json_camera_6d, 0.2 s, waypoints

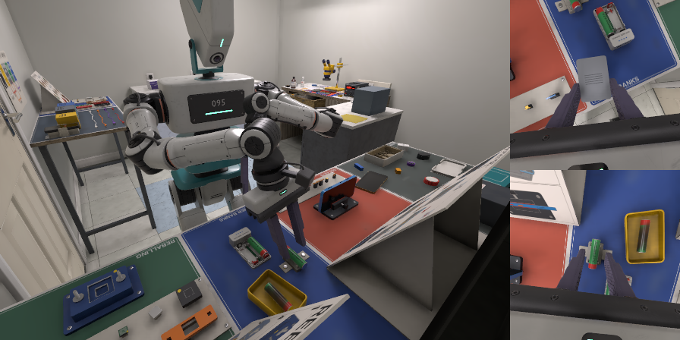R 83 168 530, 28 87 41, -80 45 -40, 38. L 4 69 703, 0 100 8, -94 3 -34, 55. Base. Camera 457, -1 -88 -48
{"right": {"position": [0.083, 0.168, 0.530], "rotation": [0.535, 0.212, -0.818, -0.797, 0.449, -0.405], "gripper": 0.038}, "left": {"position": [0.004, 0.069, 0.703], "rotation": [0.343, 0.078, -0.936, -0.939, 0.033, -0.341], "gripper": 0.055}, "base": [0.000, 0.000, 0.000]}

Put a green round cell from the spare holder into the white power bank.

{"right": {"position": [0.084, 0.169, 0.532], "rotation": [0.534, 0.215, -0.817, -0.796, 0.453, -0.401], "gripper": 0.038}, "left": {"position": [0.004, 0.070, 0.703], "rotation": [0.342, 0.078, -0.936, -0.940, 0.033, -0.341], "gripper": 0.046}, "base": [0.000, 0.000, 0.000]}
